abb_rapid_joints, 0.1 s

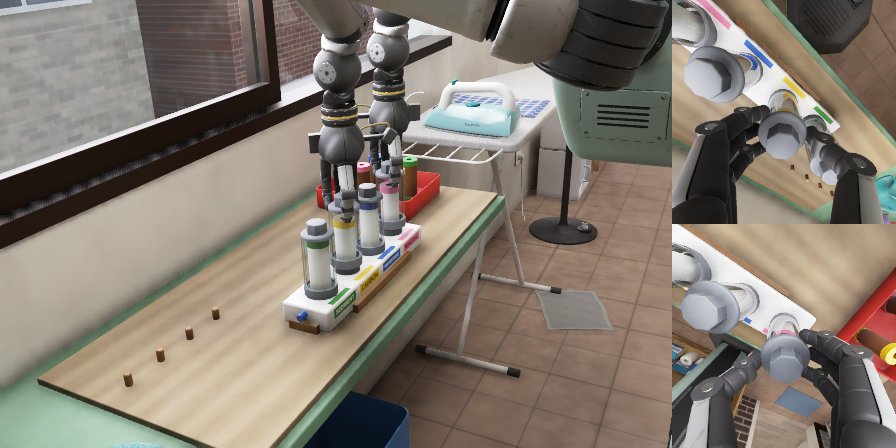R joints 114 26 -125 112 -61 11 -134, 484 -136 996, 1 0 -100, 59 -80 1, 47, tips 0 -32 144, 23 25 146, 0 33 147, -23 22 145. L joints 109 14 -118 104 -64 12 125, 489 45 995, 1 1 -100, -60 80 0, 48, tips 0 32 144, 23 -25 146, 0 -34 147, -23 -24 146. Torso joints 807. Base. Camera -43 979 1424, 47 -79 -39, -87 -49 -6
T_ROB_R: MoveAbsJ [114.0,26.3,-124.7,112.3,-60.7,10.5,-134.1], vmax, fine, tool0;
T_ROB_R: g_MoveTo 47.1;
T_ROB_R: Set_thumb [0.0,-31.5,144.3];
T_ROB_R: Set_index [23.0,25.5,146.2];
T_ROB_R: Set_middle [0.0,33.3,146.8];
T_ROB_R: Set_ring [-23.0,22.5,145.5];
T_ROB_L: MoveAbsJ [109.1,13.9,-117.7,103.8,-64.0,12.2,125.3], vmax, fine, tool0;
T_ROB_L: g_MoveTo 47.6;
T_ROB_L: Set_thumb [0.0,31.6,144.5];
T_ROB_L: Set_index [23.0,-24.6,146.1];
T_ROB_L: Set_middle [0.0,-33.7,146.6];
T_ROB_L: Set_ring [-23.0,-24.2,145.9];
Set_torso [807.4];
Set_base [0.0,0.0,0.0];

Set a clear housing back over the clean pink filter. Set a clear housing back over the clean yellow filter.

T_ROB_R: MoveAbsJ [113.7,27.4,-125.0,111.1,-60.1,11.9,-136.1], vmax, fine, tool0;
T_ROB_R: g_MoveTo 32.7;
T_ROB_R: Set_thumb [0.0,2.0,130.3];
T_ROB_R: Set_index [23.0,6.5,140.8];
T_ROB_R: Set_middle [0.0,4.5,138.8];
T_ROB_R: Set_ring [-23.0,6.6,140.5];
T_ROB_L: MoveAbsJ [109.0,12.1,-117.8,100.6,-65.1,15.2,123.9], vmax, fine, tool0;
T_ROB_L: g_MoveTo 33.2;
T_ROB_L: Set_thumb [0.0,-3.6,129.7];
T_ROB_L: Set_index [23.0,-7.5,141.0];
T_ROB_L: Set_middle [0.0,-5.7,138.7];
T_ROB_L: Set_ring [-23.0,-5.4,140.0];
Set_base [0.0,-0.1,0.0];
